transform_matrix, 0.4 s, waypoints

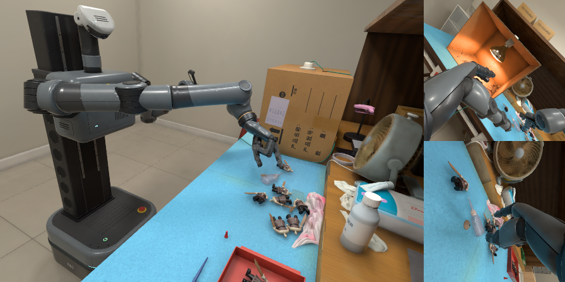R 743 50 64, 15 -52 -84, 99 6 14, 17, tips 24 42 123, 30 110 122, 6 40 64, -13 37 59. L 452 340 183, 77 -64 -9, -64 -77 3, 96, tips 17 13 122, 29 -106 124, 6 -107 125, -18 -107 121. Camera 874 -622 414, -39 83 -40, 89 45 8
right matrix: 0.021 0.988 0.154 0.743 0.851 0.063 -0.521 0.050 -0.524 0.141 -0.840 0.064; gripper: 0.017; thumb: 0.024 0.042 0.123; index: 0.030 0.110 0.122; middle: 0.006 0.040 0.064; ring: -0.013 0.037 0.059
left matrix: 0.092 -0.636 0.766 0.452 -0.033 -0.771 -0.636 0.340 0.995 0.033 -0.092 0.183; gripper: 0.096; thumb: 0.017 0.013 0.122; index: 0.029 -0.106 0.124; middle: 0.006 -0.107 0.125; ring: -0.018 -0.107 0.121

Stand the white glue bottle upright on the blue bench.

right matrix: 0.009 0.986 0.164 0.747 0.848 0.079 -0.524 0.056 -0.530 0.144 -0.836 0.018; gripper: 0.016; index: 0.030 0.112 0.122
left matrix: 0.093 -0.636 0.766 0.452 -0.033 -0.771 -0.636 0.340 0.995 0.034 -0.093 0.182
